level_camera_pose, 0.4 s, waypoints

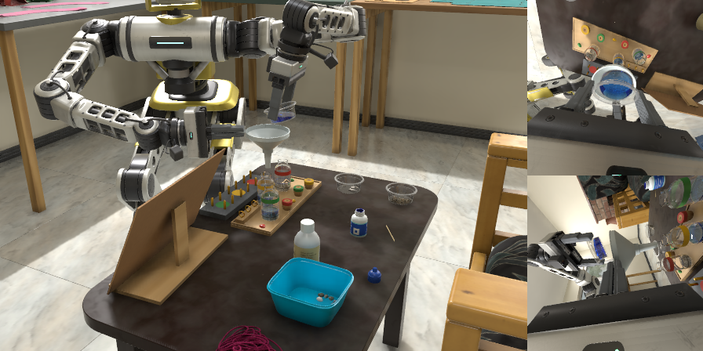R -60 397 1186, 100 -3 -4, 3 100 1, 0. L 33 341 1172, -20 98 8, -37 0 -93, 72. Base. Camera 586, 0 39 92, 100 1 0
R485599546600497496503600501000 L508585543480598508463500407072 B500500500

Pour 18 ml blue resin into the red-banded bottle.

R490599557600496497504600501000 L514585554480598508463500407068
